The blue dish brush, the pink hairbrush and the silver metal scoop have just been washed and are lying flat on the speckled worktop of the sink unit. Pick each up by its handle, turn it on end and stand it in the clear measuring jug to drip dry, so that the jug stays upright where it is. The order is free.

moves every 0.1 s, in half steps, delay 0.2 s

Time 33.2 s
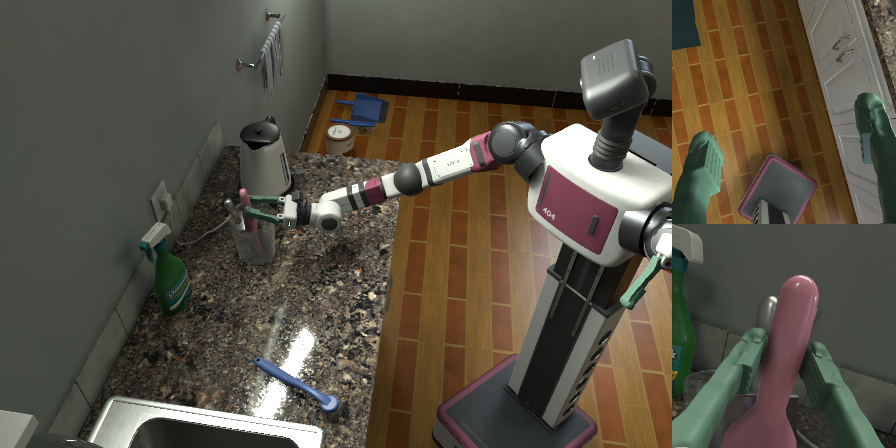C544 R441765543402479501502496600027e550754555 L633700400468583453405474519100e708664417

hold
hold
hold
hold
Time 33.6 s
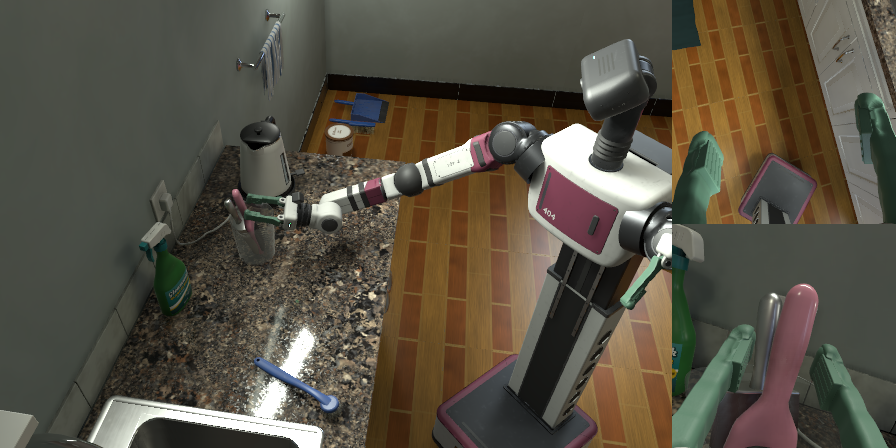C544 R442765543402479501502496600046e550754555 L633700400468583453405474519100e708664417

hold
R508500500
R518500499
R534500497
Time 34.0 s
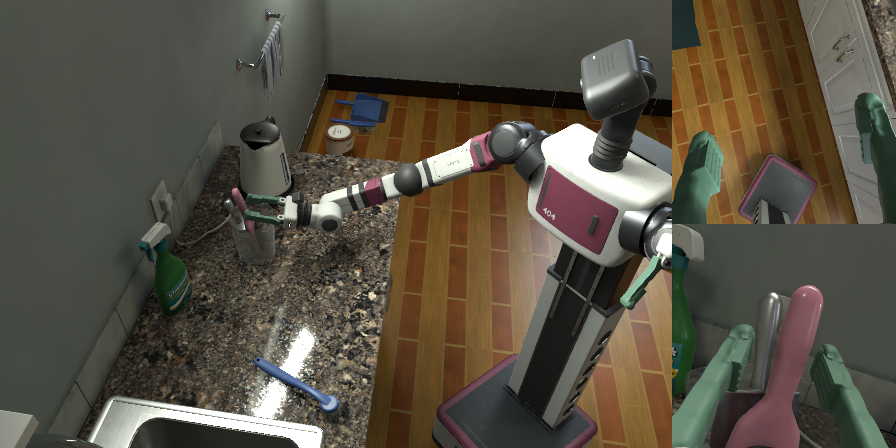C544 R442765543402479501502496600046e550755556 L633700400468583453405474519100e708664417

R550496493498500500500
R558490483494500500500
R554482470491500498511
R541476450486500495500
